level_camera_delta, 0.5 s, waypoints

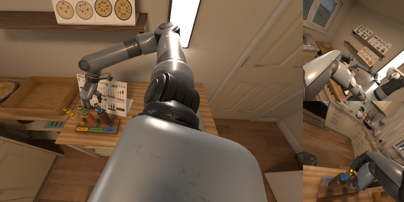R -313 508 348, -1 100 -1, -53 -1 -85, 32, tips 17 23 123, 26 71 124, 6 71 124, -13 40 67. L -206 -1 -314, 55 24 80, 82 1 -57, 96, tips 17 13 122, 29 -106 123, 6 -107 125, -18 -107 121. Base. Head -71 54. Camera 834, 0 81 59, 100 0 0

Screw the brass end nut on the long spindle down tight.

R498501499500382501499t500500500i500500500m500500500r500500500 L499500500t500500500 B500500501 E501500
